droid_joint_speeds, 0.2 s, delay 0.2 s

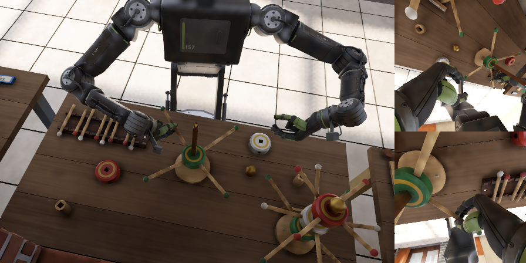R joints 46 46 -59 111 94 -95 117, 296 -99 125, -60 71 -37, 6 -42 -91, 7, tips 15 37 124, 24 59 125, 6 59 125, -10 42 56, -22 41 51. L joints 44 69 -35 102 120 -96 88, 360 249 278, -45 -87 -21, -27 -9 96, 30, tips 15 -24 124, 23 -70 126, 7 -69 125, -10 -40 66, -21 -39 60. Torso joints 426. Base. Camera 893 -44 1073, -52 3 -85, -2 100 5

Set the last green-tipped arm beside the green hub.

[-0.03, 0.06, 0.01, 0.06, 0.01, 0.01, 0.00, 1.00, 0.000, 0.000, 0.000, 0.000, 0.000, 0.000, 0.000, 0.000, 0.000, 0.000, 0.000, 0.000, 0.000, 0.000, 0.000, 0.00, 0.00, 0.00, 0.01, 0.00, 0.00, 0.00, 0.69, 0.000, 0.000, 0.000, 0.000, 0.000, 0.000, 0.000, 0.000, 0.000, 0.000, 0.000, 0.000, 0.000, 0.000, 0.000, 0.000, 0.000, 0.000, 0.00]
